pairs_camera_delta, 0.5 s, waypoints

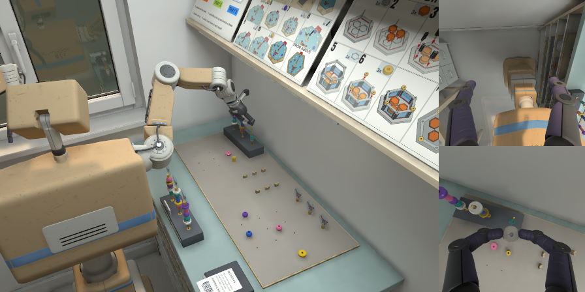R 123 -106 1614, 42 51 75, 66 39 -64, 23, tips 0 -21 130, 0 18 131. L -698 -44 1353, 5 83 55, 91 -27 32, 126, tips 0 75 146, 0 -74 147. Base. Camera 1001, -5 -83 -56

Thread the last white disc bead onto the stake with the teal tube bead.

R: position x=+2 y=-1 z=+2 rotation rx=+0.2 ry=+0.1 rz=-0.2 grip=-15 thumb thumb_x=+0 thumb_y=+2 thumb_z=-1 index index_x=+0 index_y=-2 index_z=-1 | L: position x=+0 y=+0 z=+0 | base forward=+0 left=+0 turn_left=+0.0
